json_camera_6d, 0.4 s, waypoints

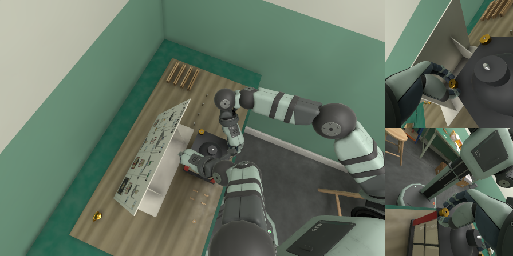R 151 59 734, -5 43 90, 47 81 -36, 25, tips 13 20 105, 20 58 106, 5 58 105, -8 34 55. L -9 118 696, -14 34 93, 83 56 -8, 25, tips 13 -20 105, 20 -58 106, 6 -58 105, -8 -34 55. Base. Camera 880, 8 -38 -92
{"right": {"position": [0.151, 0.059, 0.734], "rotation": [0.882, -0.403, 0.244, 0.468, 0.806, -0.363], "gripper": 0.025, "thumb": [0.013, 0.020, 0.105], "index": [0.020, 0.058, 0.106], "middle": [0.005, 0.058, 0.105], "ring": [-0.008, 0.034, 0.055]}, "left": {"position": [-0.009, 0.118, 0.696], "rotation": [0.546, -0.757, 0.359, 0.826, 0.559, -0.077], "gripper": 0.025, "thumb": [0.013, -0.020, 0.105], "index": [0.020, -0.058, 0.106], "middle": [0.006, -0.058, 0.105], "ring": [-0.008, -0.034, 0.055]}, "base": [0.000, 0.000, 0.000]}

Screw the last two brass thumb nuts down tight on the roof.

{"right": {"position": [0.151, 0.059, 0.733], "rotation": [0.882, -0.404, 0.242, 0.468, 0.805, -0.364], "gripper": 0.025, "thumb": [0.013, 0.020, 0.105], "index": [0.019, 0.059, 0.106], "middle": [0.005, 0.058, 0.105], "ring": [-0.008, 0.034, 0.055]}, "left": {"position": [-0.009, 0.118, 0.696], "rotation": [0.540, -0.761, 0.360, 0.830, 0.553, -0.075], "gripper": 0.026, "thumb": [0.014, -0.019, 0.105], "index": [0.019, -0.057, 0.106], "middle": [0.006, -0.058, 0.105], "ring": [-0.008, -0.034, 0.055]}, "base": [0.000, 0.000, 0.000]}
